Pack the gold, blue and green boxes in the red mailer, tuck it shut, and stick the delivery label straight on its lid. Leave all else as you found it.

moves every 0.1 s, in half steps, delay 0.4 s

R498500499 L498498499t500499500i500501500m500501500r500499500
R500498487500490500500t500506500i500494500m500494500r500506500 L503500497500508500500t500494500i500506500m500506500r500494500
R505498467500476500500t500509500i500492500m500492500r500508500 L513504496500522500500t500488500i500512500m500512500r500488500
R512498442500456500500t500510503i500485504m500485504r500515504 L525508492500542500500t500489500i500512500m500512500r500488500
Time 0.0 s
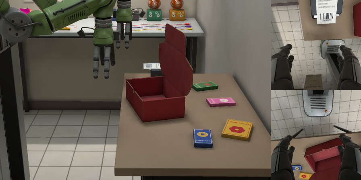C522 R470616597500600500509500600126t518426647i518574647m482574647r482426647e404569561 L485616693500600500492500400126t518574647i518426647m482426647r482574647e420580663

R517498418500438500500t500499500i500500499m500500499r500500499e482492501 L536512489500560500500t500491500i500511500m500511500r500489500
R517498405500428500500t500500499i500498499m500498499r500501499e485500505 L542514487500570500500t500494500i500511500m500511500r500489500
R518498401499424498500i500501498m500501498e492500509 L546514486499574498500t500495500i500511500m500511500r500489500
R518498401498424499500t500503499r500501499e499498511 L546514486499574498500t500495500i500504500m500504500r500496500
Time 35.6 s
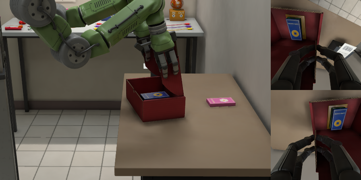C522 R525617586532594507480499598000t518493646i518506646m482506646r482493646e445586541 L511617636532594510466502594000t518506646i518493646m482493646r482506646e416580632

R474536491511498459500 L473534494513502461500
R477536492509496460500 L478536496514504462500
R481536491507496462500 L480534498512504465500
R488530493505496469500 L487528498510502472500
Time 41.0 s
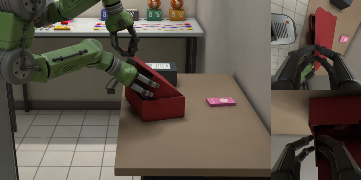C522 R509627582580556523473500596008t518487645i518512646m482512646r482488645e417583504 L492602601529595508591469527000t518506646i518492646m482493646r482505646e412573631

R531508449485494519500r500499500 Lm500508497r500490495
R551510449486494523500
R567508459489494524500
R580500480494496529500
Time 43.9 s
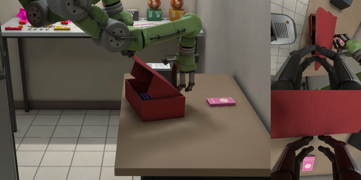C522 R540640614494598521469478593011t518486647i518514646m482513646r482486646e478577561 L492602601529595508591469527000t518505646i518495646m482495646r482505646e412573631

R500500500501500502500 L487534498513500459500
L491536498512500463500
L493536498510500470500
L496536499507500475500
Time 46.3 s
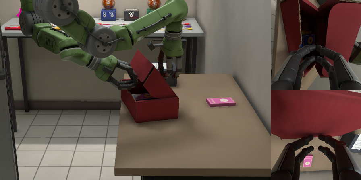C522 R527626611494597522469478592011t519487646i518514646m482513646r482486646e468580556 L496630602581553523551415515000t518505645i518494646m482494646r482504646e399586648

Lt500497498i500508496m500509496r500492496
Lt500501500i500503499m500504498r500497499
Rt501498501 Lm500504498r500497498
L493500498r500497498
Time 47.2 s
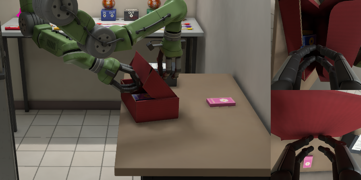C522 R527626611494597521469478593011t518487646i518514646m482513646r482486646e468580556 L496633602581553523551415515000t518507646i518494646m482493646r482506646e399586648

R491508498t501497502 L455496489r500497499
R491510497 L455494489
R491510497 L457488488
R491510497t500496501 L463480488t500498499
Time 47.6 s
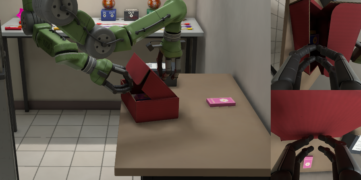C522 R526627611494598521469478592011t519487646i518514646m482513646r482486646e467581556 L488633600581553523551415515000t518507645i518494646m482493646r482506646e400586651

L472470490
R493510498 L479462494
L491458497t500498500
R493508498t501496502 L500460500
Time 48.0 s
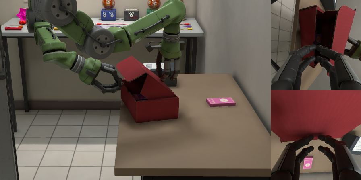C522 R526627610494598521469478593011t519487647i518514646m482513646r482486646e466581555 L479630598582553523551415515000t518507645i518494646m482493646r482506646e403584655

L502474501
Rt501495502
hold
Rt500495502 Li500504498
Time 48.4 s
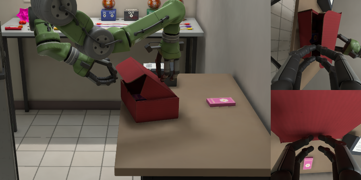C522 R525628610494598521469478593011t518487646i518514646m482513646r482486646e466581555 L477622597581553523551415515000t518507646i518493646m482493646r482506646e404583656

L502500499
L513500502500502500500t500498499
L525502505500506500500
Rt501495503 L525508507
L521516506
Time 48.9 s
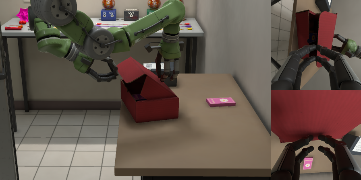C522 R525628610494598521469478593011t518487646i518514646m482513646r482486646e466581555 L478621597581553523551415515000t518507646i518493646m482493646r482506646e403583656

L518522505
R495510497t501494502 L518528505
L520530504
R493512498 L523528506
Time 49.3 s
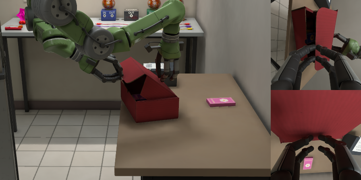C522 R525628610494598521469478593011t518487647i518514646m482513646r482486646e466581555 L483623599582553521552416514000t518506646i518493646m482493646r482506646e400583655

L523524506499500502500
R493510496 L521522506498500507500t500495498i500508497m500508496r500493497
R493510496 L520516504496500514500i500509496m500509496r500492496
R493510496 L516514504495500518500t500494498i500511496m500511496r500490496
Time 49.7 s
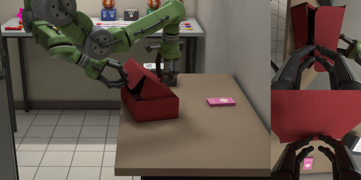C522 R525628610494598521469478593011t519486647i518514646m482513646r482486646e466581555 L488629600582553521551415514000t518506646i518493646m482493646r482506646e399585653

L508508500498502513500t500494498i500512495m500512495r500489495
R495508497 Lt500493497i500513494m500513494r500487494
Lt500492496i500514493m500515493r500486493
Rt500494501 Lt500491496i500516492m500516492r500484493
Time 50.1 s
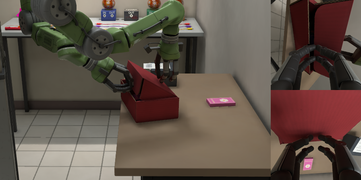C522 R524629610494597521469478593012t519486647i518514646m482513646r482486646e465582555 L492633601576561520559421516000t518505645i518493646m482494646r482505645e398585649

Lt500490496i500517492m500518492r500483492
Lt500490495i500518491m500519491r500482491
R495508497 L500500500t500489494i500520490m500520490r500481490
R493512496 Lt500488494i500521489m500521489r500479489
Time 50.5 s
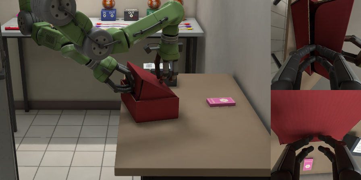C522 R524629610494597521469478593012t518486646i518514646m482513646r482486646e465582555 L492633601575563519561422516000t519504645i518494646m482494646r482505646e398585649

R493514496 Lt500487493i500522488m500522487r500478488
R491516497t501494503 L498500499i500523487m500524487r500477487
R491518497 L496500499t500486492i500524486m500525485r500476486
R491520497t501493504 L491498498t500485492i500525486m500526485r500475486
R491522497t501492504 L484496494t500484491i500526485m500527484r500474485
R491524498 L477494492i500527484m500528483r500473484
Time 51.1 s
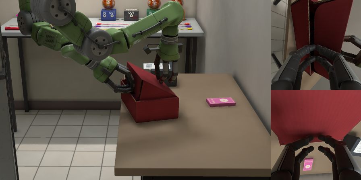C522 R524629610494598521469478593011t518487645i518514646m482513646r482486646e465582555 L492634601575563519561422516000t519504645i518494646m482494646r482504646e397585649

R491524498 L472494492t500483490i500528483m500529482r500472483
R493522498t501492503 L469496493t500482489i500529482m500530481r500471481
R495520497 L470496492t500481489i500530481m500531480r500470481
R495524497 L477496492t500480488i500531480m500532479r500469479
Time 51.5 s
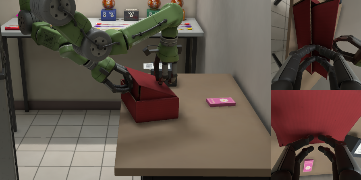C522 R523631610493598521469478593011t519487646i518514646m482513646r482486646e464583554 L489633600575563519561422516000t519504645i518494646m482494646r482504646e398585651

R495526497t500492503 L488496495i500532479m500533478r500468479
R497522497 L496498499t500479487i500533478m500534477r500467477
Rt499492503 Lt500481488i500530480m500531479r500470480
R496520499r500499501 Lt500488493i500521488m500522487r500479487
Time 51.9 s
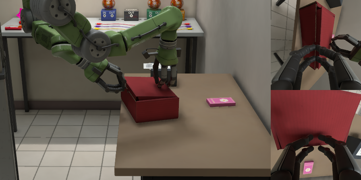C522 R523634610493598521469478593011t519487647i518514646m482513646r482486646e464583554 L483632599575563519561422516000t519504645i518494646m482494646r482504646e399584654

Lt500495497i500511494m500512493r500489494
Rt500491503r500498501 Lt500502500i500502499m500502498r500499499
Rt500491503 Li500501499
Lt500501499
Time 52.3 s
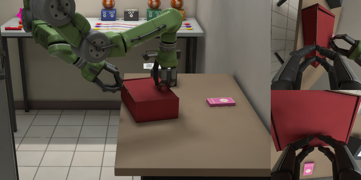C522 R523635609494598521469478593010t519487646i518514646m482513646r482487646e464583554 L482632598575563519561422516000t519504645i518494646m482494646r482504646e399584654

Rr500497502 L502502501r500498498
L504502501
Lt500490495i500515492m500516491r500485491
Rt500491503r500496502 Lt500504501i500498501m500497501r500504501
Lt500503502i500499502m500498502r500503502
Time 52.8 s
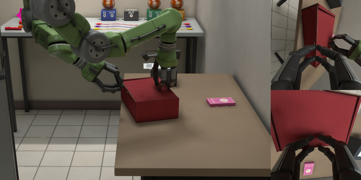C522 R523635609494598521470478593010t519487646i518514646m482513646r482487646e463584554 L482632598575563519561422516000t519507645i518493646m482493646r482506646e399584654

hold
R498508499t500486503i500504500m500505500r500491502 L505498511499500502500t500509501i500488501m500489501r500511501
R498488499t500485503r500490502 L514492531499502504500t500514500i500483500m500484500r500516500
R503470495498498499500t500485503r500490503 L523486556498504509500t500514500i500483500m500484500r500516500
